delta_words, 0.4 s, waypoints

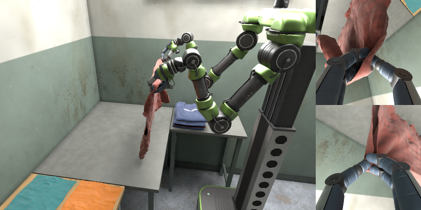R 42 355 1446, -60 77 -23, 56 20 -80, 0, tips 0 -4 144, 12 5 146, -12 7 146. L -13 356 863, -42 81 40, -88 -26 -39, 0, tips 0 7 145, 12 -6 147, -12 -6 147. Base. Camera 1760, 1 46 89, 100 -2 0

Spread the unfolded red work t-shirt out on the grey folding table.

R left 5 down 3 away 5 tipaway 0t500528480i500476486m500476486 L left 5 down 1 away 5 tipaway 0t500468479i500526485m500526485 B500500500
